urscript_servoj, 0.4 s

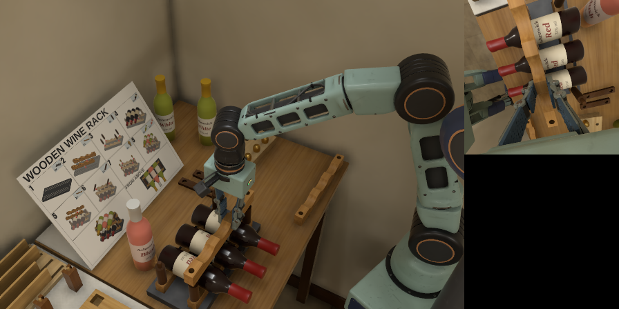R joints -27 15 12 104 -3 61 -70, 387 268 163, 0 0 -100, 94 34 0, 23. Torso joints 307. Base. Camera -145 724 1070, 53 -47 -71, -65 -76 0
servoj([-0.4626, 0.2579, 0.2091, 1.8228, -0.0565, 1.0654, -1.2220])
rq_move(212)
set_torso([0.307])
set_base([0.000, 0.000, 0.0000])

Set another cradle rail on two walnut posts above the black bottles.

servoj([-0.4614, 0.2747, 0.2088, 1.8444, -0.0596, 1.0269, -1.2214])
rq_move(229)
set_base([0.000, 0.000, 0.0001])
